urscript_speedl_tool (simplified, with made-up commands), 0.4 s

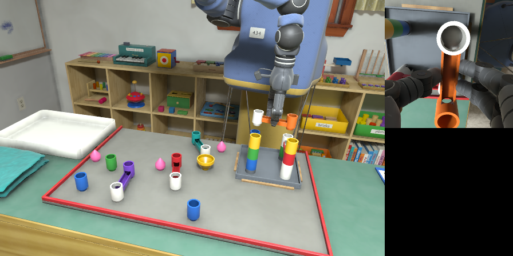R 286 376 851, 0 100 2, 23 -2 97, 18, tips 0 -20 176, 15 20 177, -15 20 178. Base. Camera 548, 1 44 90, 100 -3 0

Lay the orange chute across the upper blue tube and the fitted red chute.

speedl(in_tool([0.000, 0.002, 0.005, 0.00, 0.00, 0.00]), a=5)
rq_move(250)
set_thumb([0.000, 0.000, 0.000])
set_index([0.000, 0.000, 0.000])
set_middle([0.000, 0.000, 0.000])
set_base([0.000, 0.000, 0.000])
